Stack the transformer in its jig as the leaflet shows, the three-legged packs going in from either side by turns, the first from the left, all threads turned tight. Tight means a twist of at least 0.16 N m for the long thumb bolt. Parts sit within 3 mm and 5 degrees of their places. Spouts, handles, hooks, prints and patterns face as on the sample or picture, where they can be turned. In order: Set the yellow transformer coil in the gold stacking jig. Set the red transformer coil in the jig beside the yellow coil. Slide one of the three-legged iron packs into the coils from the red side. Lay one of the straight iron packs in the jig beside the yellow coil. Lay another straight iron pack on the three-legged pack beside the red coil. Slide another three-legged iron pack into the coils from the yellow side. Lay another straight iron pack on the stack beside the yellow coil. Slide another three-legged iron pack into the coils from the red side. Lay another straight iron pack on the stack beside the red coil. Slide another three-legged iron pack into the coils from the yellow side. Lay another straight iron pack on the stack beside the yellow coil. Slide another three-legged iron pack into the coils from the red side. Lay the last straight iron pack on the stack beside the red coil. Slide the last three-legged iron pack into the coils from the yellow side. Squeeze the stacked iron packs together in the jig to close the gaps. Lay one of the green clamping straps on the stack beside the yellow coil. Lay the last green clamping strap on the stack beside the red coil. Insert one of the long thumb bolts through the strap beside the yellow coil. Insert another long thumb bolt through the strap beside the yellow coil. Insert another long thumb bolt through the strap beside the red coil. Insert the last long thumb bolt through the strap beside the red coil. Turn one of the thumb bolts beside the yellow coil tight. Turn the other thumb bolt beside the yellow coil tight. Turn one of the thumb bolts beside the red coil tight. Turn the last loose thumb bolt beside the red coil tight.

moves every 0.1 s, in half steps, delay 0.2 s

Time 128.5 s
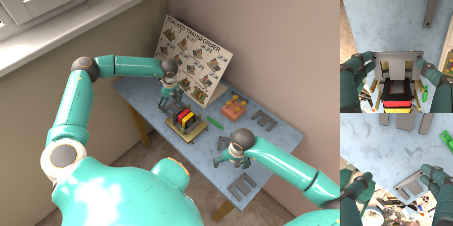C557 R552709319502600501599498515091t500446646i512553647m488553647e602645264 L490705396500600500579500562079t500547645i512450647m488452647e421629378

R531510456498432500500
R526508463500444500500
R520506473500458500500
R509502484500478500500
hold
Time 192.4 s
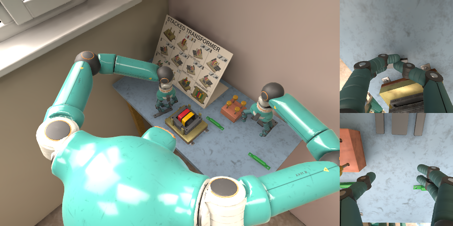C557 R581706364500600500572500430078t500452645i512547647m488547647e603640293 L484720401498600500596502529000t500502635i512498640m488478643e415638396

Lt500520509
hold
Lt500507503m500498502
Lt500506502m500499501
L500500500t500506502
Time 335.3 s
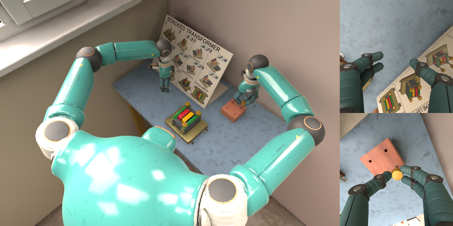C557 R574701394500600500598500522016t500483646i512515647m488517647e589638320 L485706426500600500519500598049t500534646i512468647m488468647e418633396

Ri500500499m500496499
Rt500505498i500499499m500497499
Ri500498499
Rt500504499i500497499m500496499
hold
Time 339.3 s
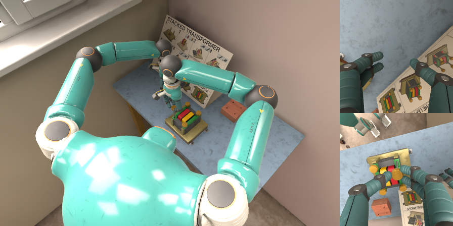C557 R494683376500600500447500585015t500483646i512515647m488516647e562632344 L485706426500600500519500598049t500534646i512468647m488468647e418633396

R500502500
hold
hold
R498510500
R498520498
R498526498
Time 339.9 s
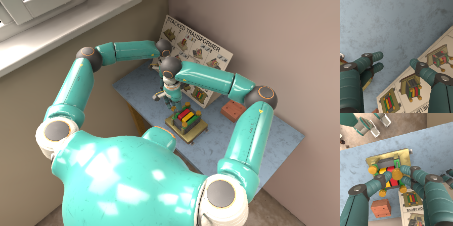C557 R494684376500600500447500585015t500483646i512515647m488516647e561633344 L485706426500600500519500598049t500534646i512468647m488468647e418633396

R500524500
R500516500
hold
hold
hold
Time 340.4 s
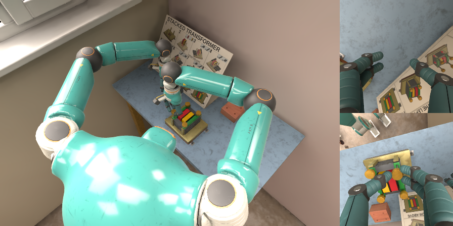C557 R494689376500600500447500585015t500483646i512515647m488516647e562636344 L485706426500600500519500598049t500534646i512468647m488468647e418633396

R500508500
R500518500
R500524500
R500522500
R500516500
R500512500
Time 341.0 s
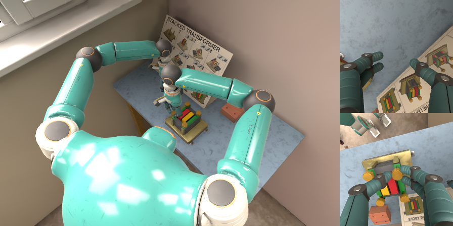C557 R494693376500600500447500585015t500483646i512515647m488516647e562638344 L485706426500600500519500598049t500534646i512468647m488468647e418633396

R500512500
R500512500t500503499i500498499m500496499
Rt500501500i500499500m500499500
Rt500499500i500501500m500501500
Rt500498500i500502500m500502500
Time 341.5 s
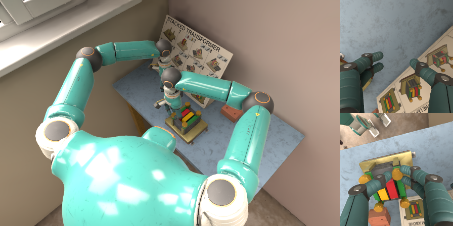C557 R494697376500600500447500585015t500483646i512515647m488516647e561640344 L485706426500600500519500598049t500534646i512468647m488468647e418633396

Rt500497500i500504500m500504500
Rt500496500i500505500m500505500
Ri500505500m500504500
Rm500502500
hold
hold
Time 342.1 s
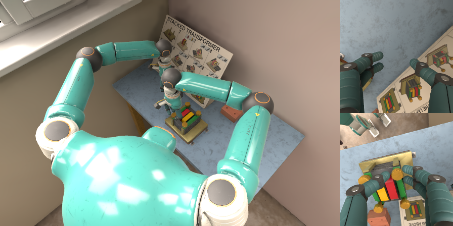C557 R494697376500600500447500585025t500478646i512520647m488521647e561640344 L485706426500600500519500598049t500534646i512468647m488468647e418633396

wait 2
R500484500500498500500
R504468496500496500500t500499500i500501500
R515468485500488500500
R524476471500478500500
R528486470500476500500
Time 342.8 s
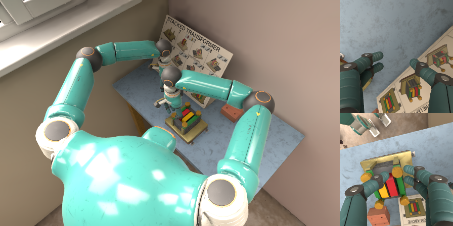C557 R494693376500600500445500584027t500478646i512521647m488522647e562638344 L485706426500600500519500598049t500534646i512468647m488468647e418633396

R526492471500476500500
R526498471498476500500
R524502471498478500500
R524508473500478500500
R523512475500480500500
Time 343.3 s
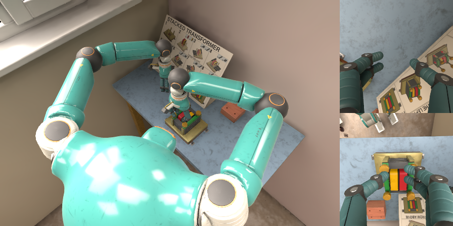C557 R501689368500600500429500570028t500477646i512522647m488522647e570636339 L485706426500600500519500598049t500534646i512468647m488468647e418633396

R515510485500488500500
hold
hold
hold
R500510500510494499500t500502500i500498500m500498500
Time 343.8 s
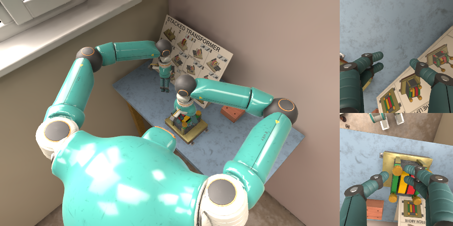C557 R506691363500600500420500560028t500477646i512522647m488522647e575637335 L485706426500600500519500598049t500534646i512468647m488468647e418633396

R502520498518490499500
R502524498514492499500m500499500
R502520500508496498500t500505500i500496500m500496500
R500512500504500500500t500506500i500494500m500495500
R500504500500504500500t500506500m500495500
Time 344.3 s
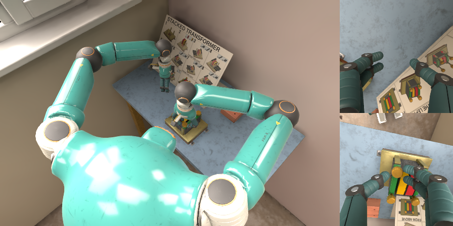C557 R506695363501600509417495555025t500479646i512520647m488520647e576638334 L485706426500600500519500598049t500534646i512468647m488468647e418633396

R500502500500506500500t500503500i500494500m500494500
R500500500500506500500t500500499i500494500m500499500
Rt500505498i500497499m500497499
Rt500511496i500494497m500493497
Rt500516494i500491496m500488496
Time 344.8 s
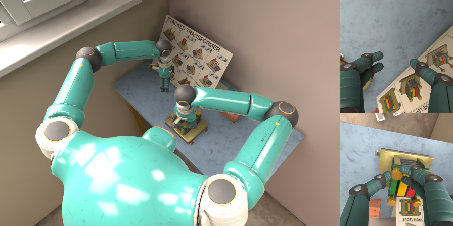C557 R506696364501599511419495558016t500482646i512514648m488517648e576639334 L485706426500600500519500598049t500534646i512468647m488468647e418633396

Rt500513495i500493496m500491496
R500500500500508502500
R498500498500548506500t500511496i500492497
R498500498499590510500
R498500498499610510500
R496500498501614510500
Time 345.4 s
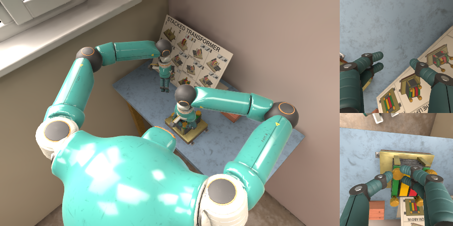C557 R506697363501599510436492576014t500485645i512515646m488517647e576641333 L485706426500600500519500598049t500534646i512468647m488468647e418633396

R496500500501616510500
R498500500499616512500
R498500500499616512500i500490496m500488496
R498500500501616512500t500511495
R498498500501614512500t500512495i500488495m500487496
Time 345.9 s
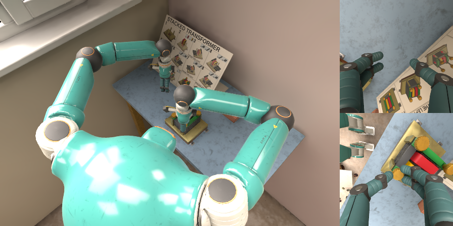C557 R505697363501599510537490592014t500486645i512515647m488517647e575646334 L485706426500600500519500598049t500534646i512468647m488468647e418633396

R498498500499614512500t500514494i500487495m500486495
R498498500499616510500
R498500500499616510500e500494502
R500498500501614512500
R500498500501614512500
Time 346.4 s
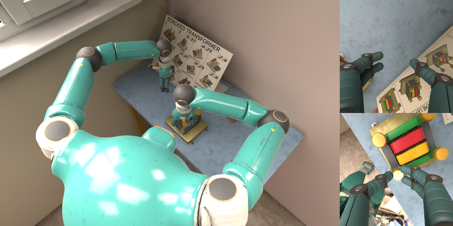C557 R505697364501599510600498509013t500486645i512515647m488517646e574650334 L485706426500600500519500598049t500534646i512468647m488468647e418633396

R500500498499616512500e500500500
R498498498499616512500e502490502
R498498498501614512500t500515493m500489497
R498498498501614512500e502500498
R498498498499616512500e502492500
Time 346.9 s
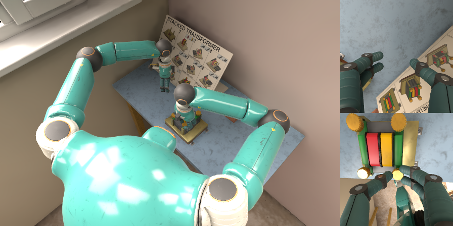C557 R506697365501599510555508417013t500485646i512514647m488516646e574651333 L485706426500600500519500598049t500534646i512468647m488468647e418633396

R498498500499616512500
R498500500501614512500e502504498
R498498498501614512500e504492500
R498498498501616512500
R498498498501616512500
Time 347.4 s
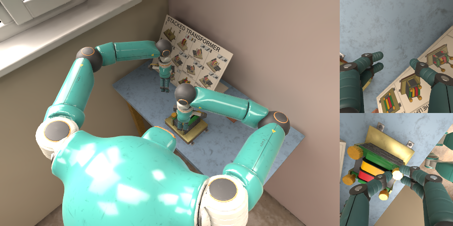C557 R506697364501599510452509413013t500484646i512513646m488515646e575650333 L485706426500600500519500598049t500534646i512468647m488468647e418633396

R498498498501614512500
R498498498499606510500
R498498500500568506500
Rt500512495i500494497m500492497
Rt500513495i500493497m500491497
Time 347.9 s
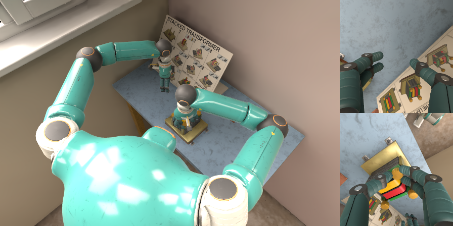C557 R506697364501599510401502489013t500484646i512513646m488516647e574655332 L485706426500600500519500598049t500534646i512468647m488468647e418633396

Rt500515494i500491497m500490497
Rt500512495i500493497m500492497
R500498500500496500500t500504498i500497499m500497499
R500498500500494500500t500499500i500501500m500501500
R500498500500492500500t500498500i500502500m500502500
R500496500500484498500t500497500i500503500m500503500
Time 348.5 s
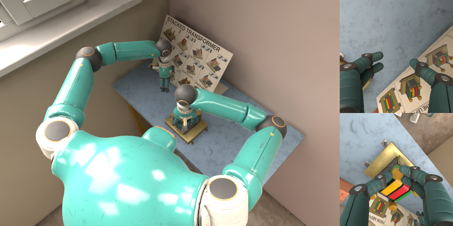C557 R506697364501599510400501498015t500484646i512514646m488516647e574655332 L485706426500600500519500598049t500534646i512468647m488468647e418633396

R500496502500446494500t500496500i500504500m500504500
R500500502501406490500t500495500i500506500m500505500
R498502502501386490500m500503499
R498500502499382488500
R498500502499382488500t500500499
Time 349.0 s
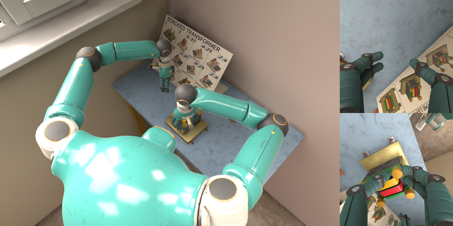C557 R506696364501599511409505459023t500479646i512518646m488520647e575653332 L485706426500600500519500598049t500534646i512468647m488468647e418633396

R498500502501382488500
R498500500501382490500
R498500500499382490500
R498500500501382488500
R498500498501382488500
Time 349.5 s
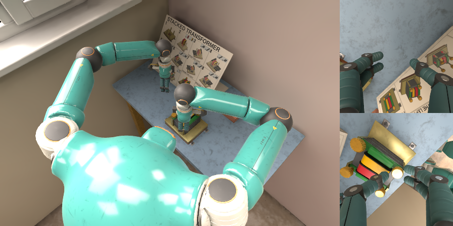C557 R505696364501599511497511401027t500477645i512522646m488522646e575646334 L485706426500600500519500598049t500534646i512468647m488468647e418633396

R498500498501382488500
R498500498501382488500
R498500498499382488500
R500500498499382488500
R500500496499382490500e502476500
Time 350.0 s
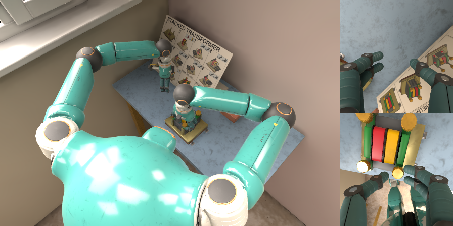C557 R505696364501599511593503463027t500478645i512522646m488522646e575640335 L485706426500600500519500598049t500534646i512468647m488468647e418633396

R500500496499382490500
R502500498501382490500
R502500498501382490500
R502500498501382488500
R502500498501382488500
